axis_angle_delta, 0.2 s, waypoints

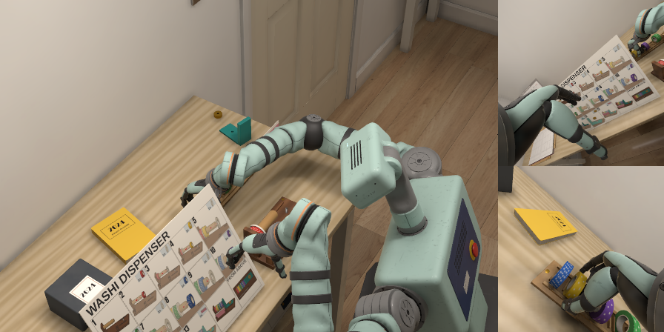R 683 -31 38, 4 14 -99, 97 -25 0, 37, tips 12 6 104, 13 73 105, 5 37 62. L 405 299 317, 0 0 -100, -100 0 0, 81, tips 13 10 103, 18 -89 104, 3 -90 105. Base. Camera 92 1209 1533, 24 -67 -70, -95 -33 -1

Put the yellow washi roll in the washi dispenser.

right position: 0.0 0.2 -0.1; rotation: 0.61 -0.79 0.03 0.1; gripper: 3.1; thumb: 0.0 0.6 0.0; index: 0.0 -0.5 0.0; middle: 0.0 0.0 0.0
left position: 0.0 0.1 0.0
base: 0.0 0.1 0.0
